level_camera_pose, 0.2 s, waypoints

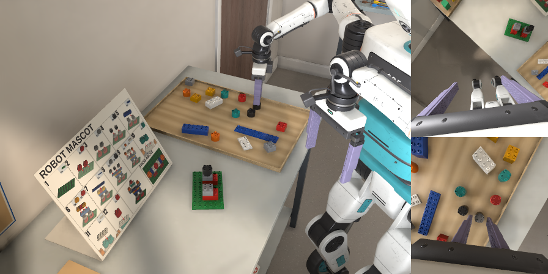R 197 951 1421, 0 100 0, 20 0 98, 42. L 297 724 811, 0 100 0, -42 0 91, 128. Base. Camera 1001, 0 63 78, 100 0 0
R549738605500600500520500598042 L574681453500600500458500591128 B500500500

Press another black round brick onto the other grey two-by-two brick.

R549741606
